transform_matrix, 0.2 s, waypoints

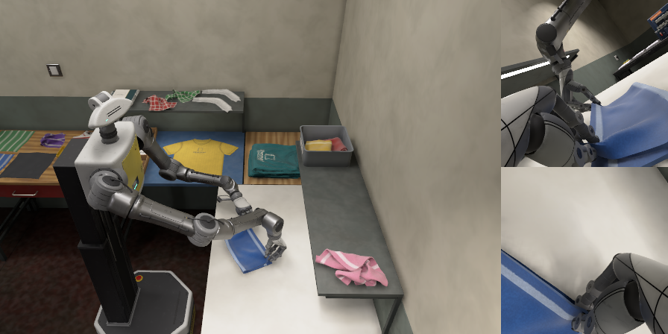R 706 -80 38, -45 -22 -87, 78 38 -50, 0, tips 17 42 135, 26 54 136, 6 53 136, -11 53 131. L 602 118 39, 30 -49 -82, -44 69 -57, 0, tips 18 -45 134, 28 -58 137, 7 -58 136, -11 -56 130. Base. Camera 633 -1286 1485, -1 80 -61, 100 1 0
right matrix: -0.440 0.779 -0.446 0.706 0.898 0.382 -0.218 -0.080 0.001 -0.496 -0.868 0.038; gripper: 0.000; thumb: 0.017 0.042 0.135; index: 0.026 0.054 0.136; middle: 0.006 0.053 0.136; ring: -0.011 0.053 0.131
left matrix: -0.848 -0.436 0.301 0.602 -0.530 0.693 -0.489 0.118 0.005 -0.574 -0.819 0.039; gripper: 0.000; thumb: 0.018 -0.045 0.134; index: 0.028 -0.058 0.137; middle: 0.007 -0.058 0.136; ring: -0.011 -0.056 0.130
base: 0.000 0.000 0.000

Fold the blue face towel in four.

right matrix: -0.440 0.779 -0.446 0.707 0.898 0.382 -0.218 -0.081 0.001 -0.496 -0.868 0.038; gripper: 0.037; thumb: 0.014 0.023 0.134; index: 0.024 0.077 0.135; middle: 0.006 0.076 0.134; ring: -0.011 0.076 0.132
left matrix: -0.849 -0.435 0.300 0.601 -0.528 0.697 -0.484 0.119 0.001 -0.570 -0.822 0.039; gripper: 0.041; thumb: 0.014 -0.023 0.134; index: 0.024 -0.079 0.136; middle: 0.006 -0.078 0.135; ring: -0.011 -0.076 0.131
